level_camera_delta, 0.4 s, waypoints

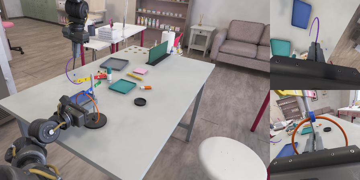R -141 409 607, 57 -1 82, 82 0 -57, 6. L -263 309 849, -14 99 6, -88 -15 46, 3. Base. Camera 508, 3 50 87, 100 -6 0

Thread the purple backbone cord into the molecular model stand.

R500500500500500500495 L523502447491563509497 B500500500
